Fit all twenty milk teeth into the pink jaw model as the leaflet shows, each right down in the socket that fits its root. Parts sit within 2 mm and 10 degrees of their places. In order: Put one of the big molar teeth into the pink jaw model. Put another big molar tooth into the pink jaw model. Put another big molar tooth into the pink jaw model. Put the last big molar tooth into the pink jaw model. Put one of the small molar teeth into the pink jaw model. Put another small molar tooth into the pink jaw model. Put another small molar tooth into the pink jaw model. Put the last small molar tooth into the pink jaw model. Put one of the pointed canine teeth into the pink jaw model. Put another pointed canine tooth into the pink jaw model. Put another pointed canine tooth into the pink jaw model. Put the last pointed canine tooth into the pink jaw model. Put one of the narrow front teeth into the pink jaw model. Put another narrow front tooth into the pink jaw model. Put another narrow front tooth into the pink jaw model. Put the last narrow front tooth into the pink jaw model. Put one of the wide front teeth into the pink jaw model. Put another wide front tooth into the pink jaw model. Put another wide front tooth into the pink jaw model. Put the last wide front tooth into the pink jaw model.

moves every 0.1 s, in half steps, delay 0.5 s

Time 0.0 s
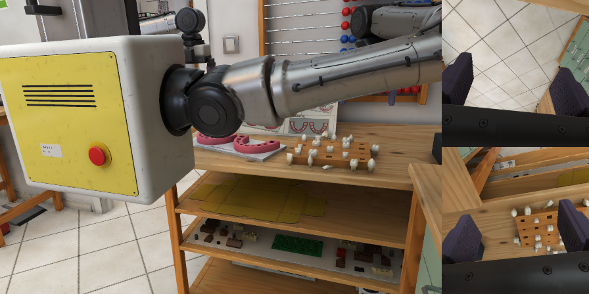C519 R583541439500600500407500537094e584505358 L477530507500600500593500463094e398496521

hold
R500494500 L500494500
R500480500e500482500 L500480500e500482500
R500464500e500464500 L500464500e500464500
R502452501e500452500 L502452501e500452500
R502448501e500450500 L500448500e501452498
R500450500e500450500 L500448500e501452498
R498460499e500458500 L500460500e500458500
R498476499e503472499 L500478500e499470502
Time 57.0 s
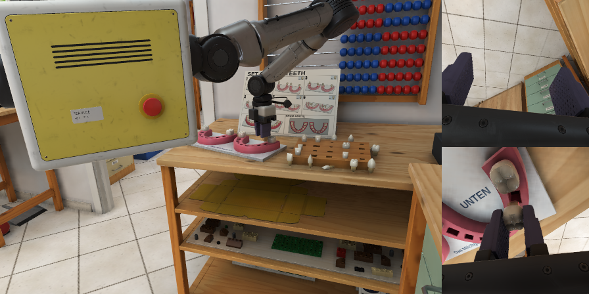C519 R532584527501600500547499412021e575487480 L398515512500600500593500536094e330480469

R500524500
R500518500
R500510500
R500504500
hold
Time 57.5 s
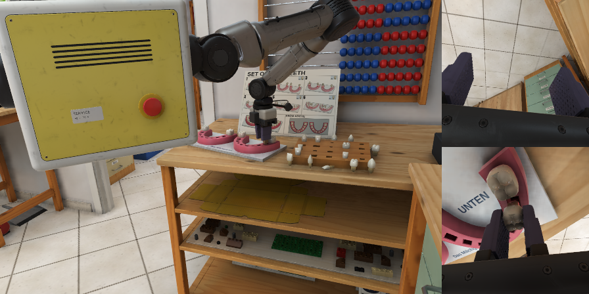C519 R532588526500600500547500412021e576491481 L398515512500600500593500536094e330480469

hold
R500500500500500500510
hold
hold
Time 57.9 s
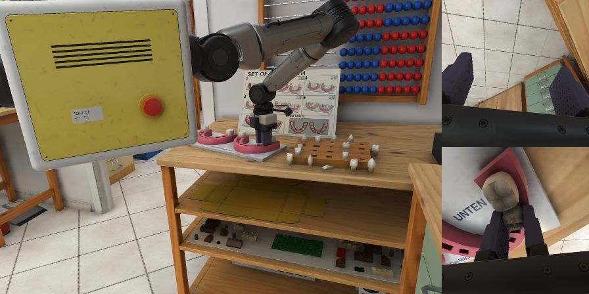C519 R532592527500600501547500412021e576494481 L398515512500600500593500536094e330480469

hold
R500496500
R500478500
R500460500
R500458500
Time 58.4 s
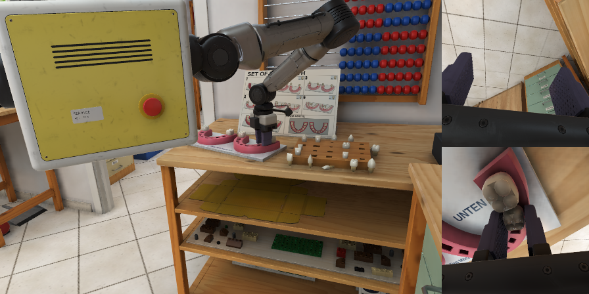C519 R532592527500600501547500412031e576494481 L398515512500600500593500536094e330480469

R503470499500500500505
R517484497499506502500
R536494493499512502500
R571500487500524500500
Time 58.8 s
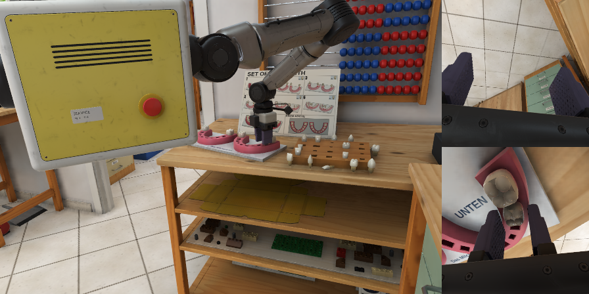C519 R532587527500600501547500412031e576489480 L398515512500600500593500536094e330480469

R601502481500536500500
R626500476500546500500
R637498473500548500500
R640498473498550499500
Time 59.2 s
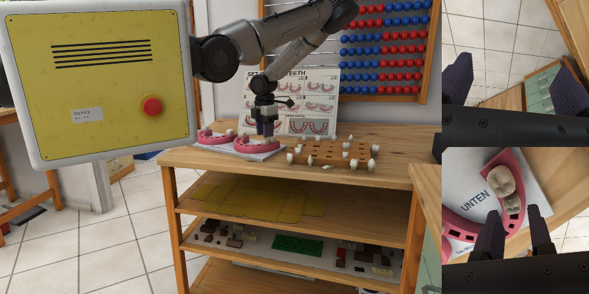C519 R536583526500600500543500410036e574482479 L398515512500600500593500536094e330480469

R640500473498550499500
R640502473500550500500
R640504473500548500500
R639512472500548500500e518530483
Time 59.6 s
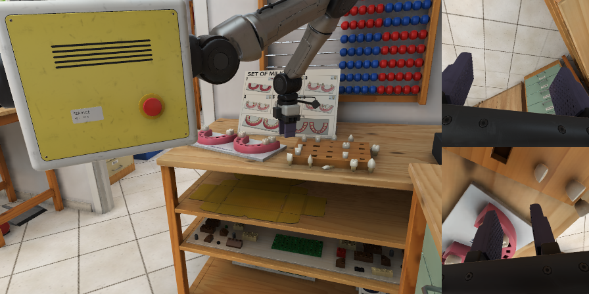C519 R560583521500600500514500401036e574473472 L398515512500600500593500536094e330480469

R639522472498550499500
R632528474499548497500
R618532477501542498500
R586526482500530500500
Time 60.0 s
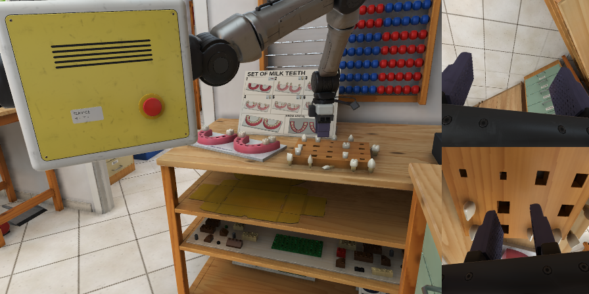C519 R589584515499600500478500402036e577474464 L398515512500600500593500536094e330480469

R553518489498518499500
R523510498
R507504500
hold
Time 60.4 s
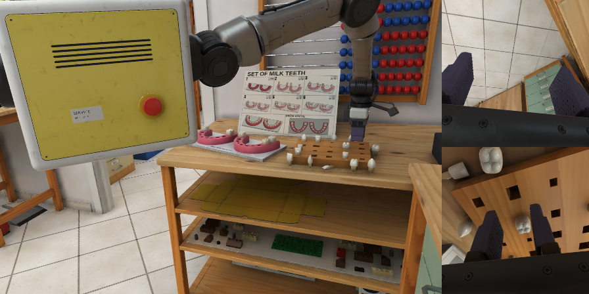C519 R617589509499600500447500415036e581485463 L398515512500600500593500536094e330480469

hold
hold
R500508500500502500500
R501514498
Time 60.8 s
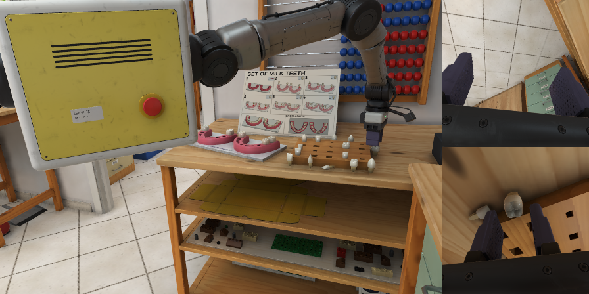C519 R624591508500600500440500420036e582490464 L398515512500600500593500536094e330480469

R501518498
R502514501
R500512500
R500508500
hold
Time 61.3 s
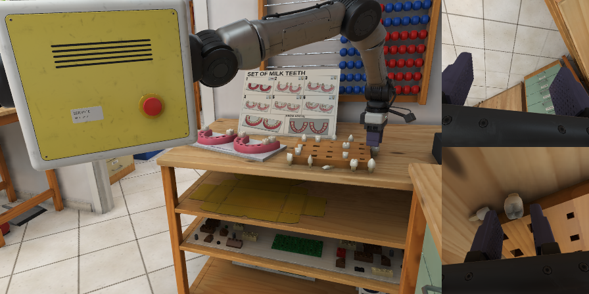C519 R624593507500600500440500420036e582491465 L398515512500600500593500536094e330480469

hold
R500500500500500500478
hold
hold
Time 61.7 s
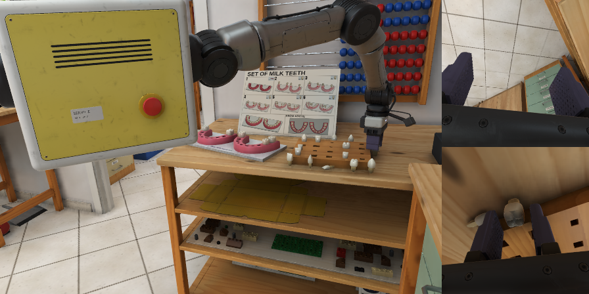C519 R624595507500600500440500420036e582493465 L398515512500600500593500536094e330480469

hold
hold
hold
hold
R500500500500500500492
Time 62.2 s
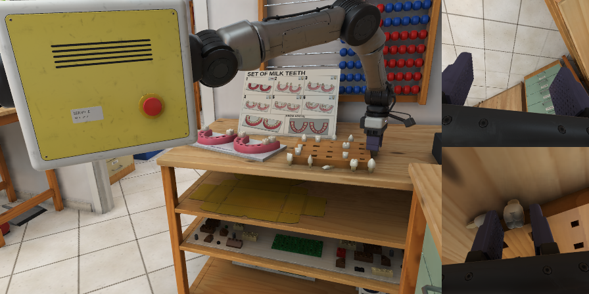C519 R624595507500600500440500420025e582493465 L398515512500600500593500536094e330480469

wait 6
R500478500
R500452500
R499424502501498498500
R489412505502494501500e488434478
R463430512500482500500
R434462521499470502500
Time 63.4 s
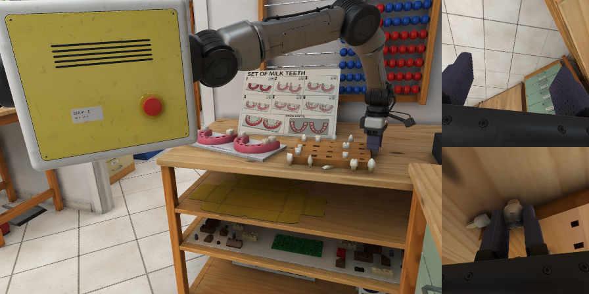C519 R624595507500600500440500420021e582492465 L398515512500600500593500536094e330480469

R400488532499456502500
R381496539500446500500
R370500541500440500500
R368500544499438502500e485480523
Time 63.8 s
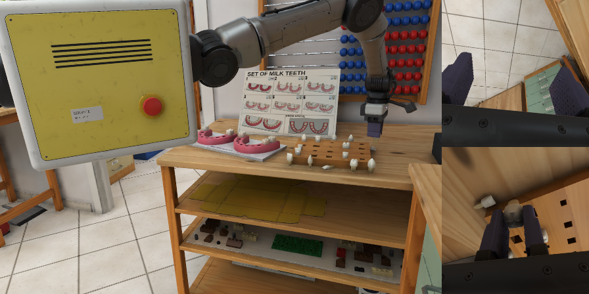C519 R622579508500600501442501418021e580479461 L398515512500600500593500536094e330480469

R368500544501436503500e486488529
R368500544501436503500
R366500543500438500500
R366500543500438500500
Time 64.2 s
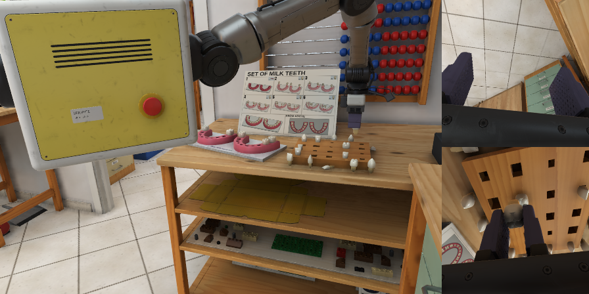C519 R601576515501600500473500404021e577473462 L398515512500600500593500536094e330480469

R366500543500438500500
R367500542499438502500
R366502543499438502500e506576545
R372504542502440501500e509612544
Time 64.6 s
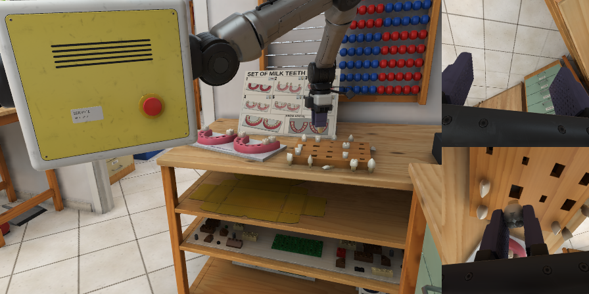C519 R574576525500600500518500402021e575472469 L398515512500600500593500536094e330480469

R399506534502454501500e511626531
R430506523502468501500e511648512
R447508518500474500500e503676499
R447508518500476500500e485672505
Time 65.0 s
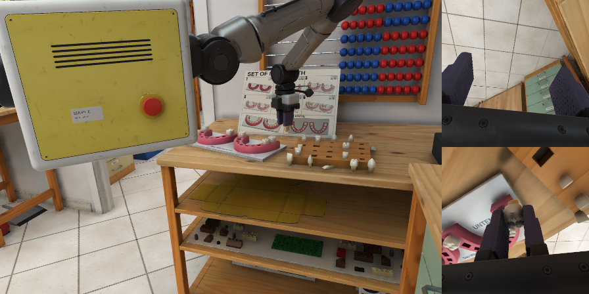C519 R546576534500600499560499420021e575484477 L398515512500600500593500536094e330480469

R445514519500476500500
R435518522500470500500
R432524523500468500500
R451520516500478500500
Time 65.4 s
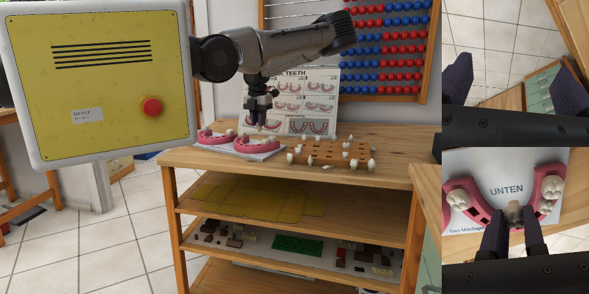C519 R527578540500600500582500442021e578514481 L398515512500600500593500536094e330480469

R477514506500490500500
R496506502
hold
hold
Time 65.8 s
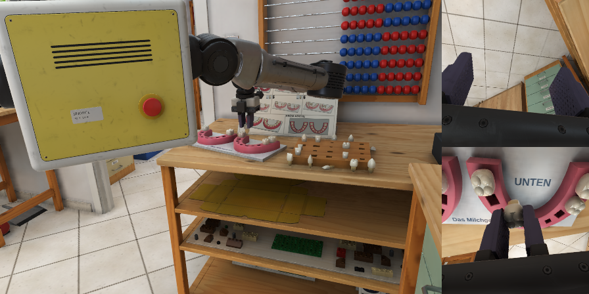C519 R514581545500600500591500459021e569539486 L398515512500600500593500536094e330480469

R500502500
R501510498
R502520497
R501526498502502501500
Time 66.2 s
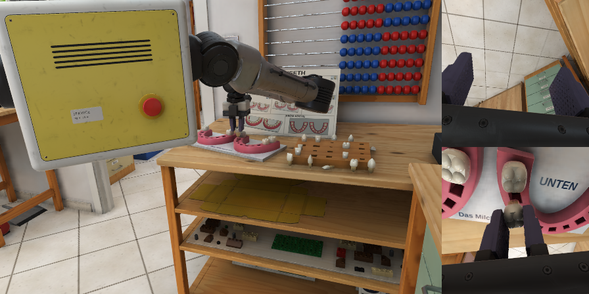C519 R510583546500600500594499466021e566543488 L398515512500600500593500536094e330480469

R500526500
R500524500
R500518500
R500510500
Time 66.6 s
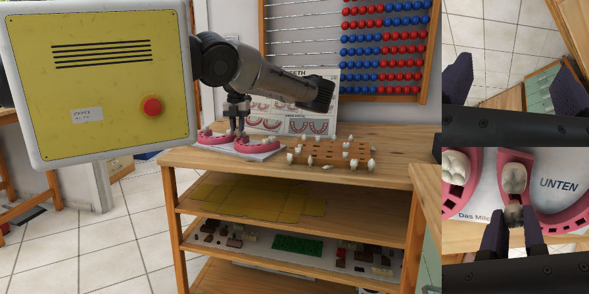C519 R510584546500600500594500466021e566543488 L398515512500600500593500536094e330480469

hold
hold
R500500500500500500510
hold
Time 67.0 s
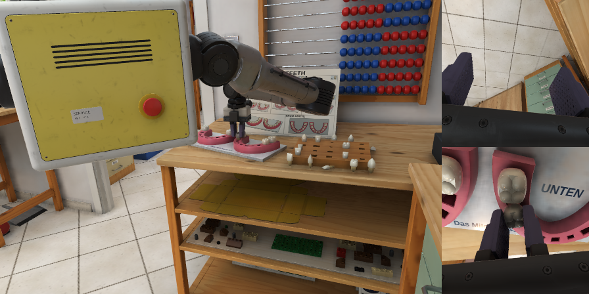C519 R510590546500600500594500465021e566545487 L398515512500600500593500536094e330480469

hold
hold
R500496500
R500478500
R503456499
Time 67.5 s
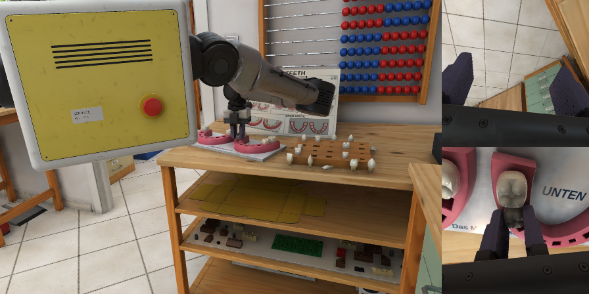C519 R510590546500600500594500465023e566545487 L398515512500600500593500536094e330480469

R513438492501500498500
R527436482504500498505
R540458472504502498500
R546484466503504499500
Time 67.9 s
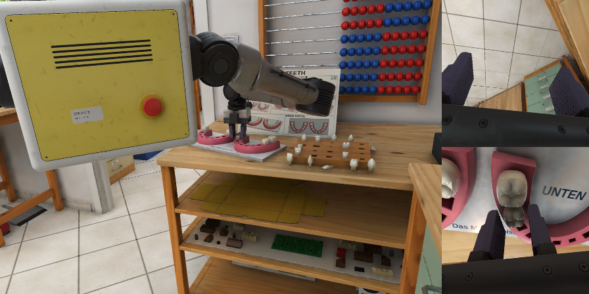C519 R510589546500600500594500465031e566544487 L398515512500600500593500536094e330480469

R548498464503504499500
R544498467506502499500e518312490
R551498462507502497500e498298492
R564498454507502497500
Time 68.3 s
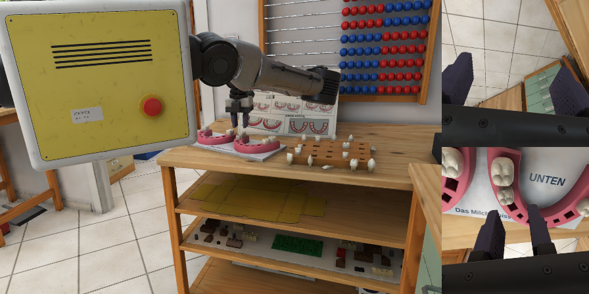C519 R515577543501600503594500465031e573532484 L398515513500600500593500536094e330480469

R575500444507504497500
R589498434508506498500
R604500422511506498500
R613500416512506496500
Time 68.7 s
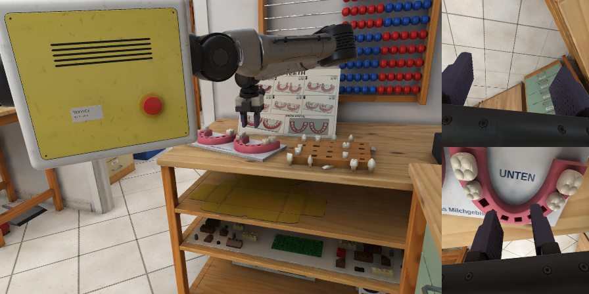C519 R524577535503600506593500463036e577498481 L398515513500600500593500536094e330480469

R615500413512506493500
R615502413511508495500
R615504413511508495500
R617516414512506493500
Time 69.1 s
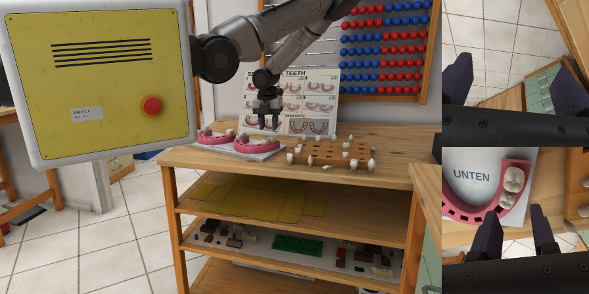C519 R543577521505599513592500460036e573470472 L398515512500600500593500536094e330480469

R617530414512506493500
R610544417511506495500e536546406
R601550423509506494500
R578546439506506494500
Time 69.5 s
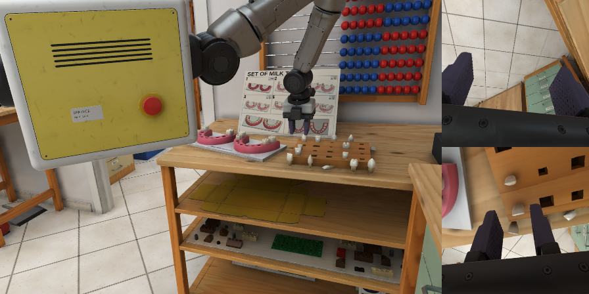C519 R566577503510597521589501455036e571459458 L398515512500600500593500536094e330480469

R553532460503504495500
R527516482
R510506492
hold
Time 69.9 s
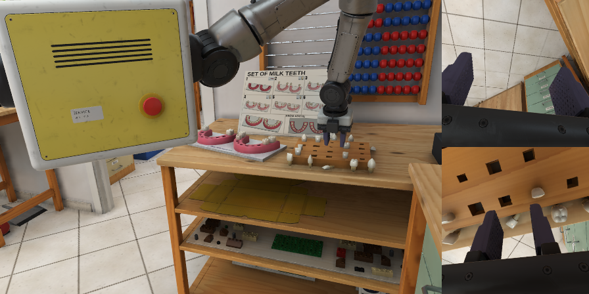C519 R589585486514595528588501452036e577467440 L398515512500600500593500536094e330480469

hold
R502508501
R502518501503502499500
R502522501
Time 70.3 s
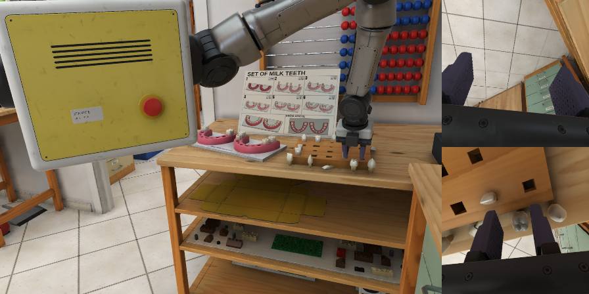C519 R596590480517594530587500450036e579472434 L398515512500600500593500536094e330480469

R501520498
R501514498
R500508500
R500504500
hold
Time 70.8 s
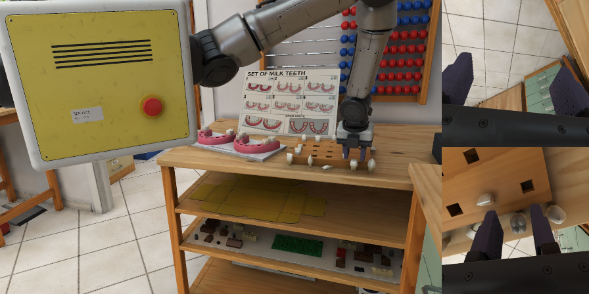C519 R597592480517594530586500450036e580475432 L398515513500600500593500536094e330480469

hold
R500500500500500500478
hold
hold
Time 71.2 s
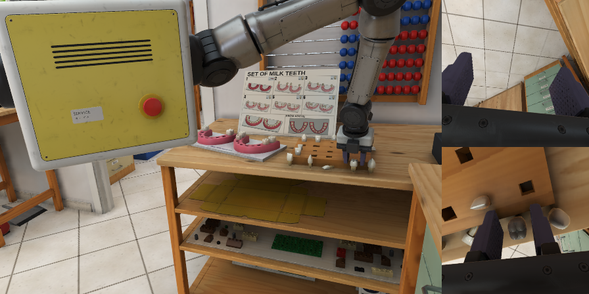C519 R597595480517594530586500450036e581478432 L398515512500600500593500536094e330480469

hold
hold
hold
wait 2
R502500501500500500492
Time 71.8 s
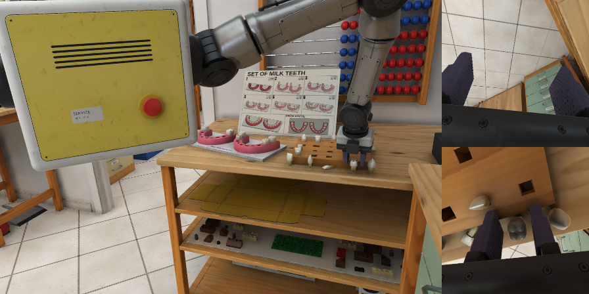C519 R597595480517594530586500450029e581478432 L398515512500600500593500536094e330480469

hold
R500500500
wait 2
R500478500
R500452500
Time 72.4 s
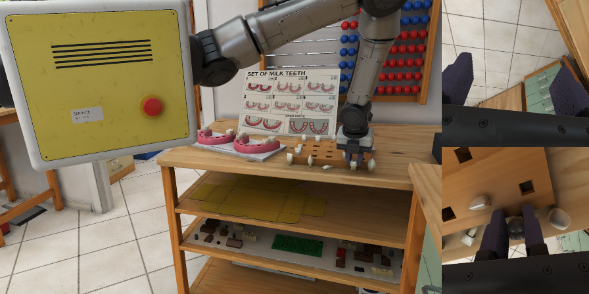C519 R597595480517594530586500450021e581478432 L398515512500600500593500536094e330480469

R500426500
R498414503
R486432510499508502500
R470464523499520502500e482468510
R443490544500538500500e506508492
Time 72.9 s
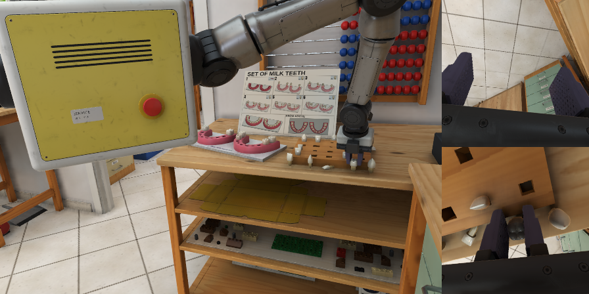C519 R597592480517594530586500450021e579473433 L398515512500600500593500536094e330480469

R416498562500554500500e522536495
R399500577500566500500e533558519
R392500584500574500500e537574549
R388500587500576500500e535588578
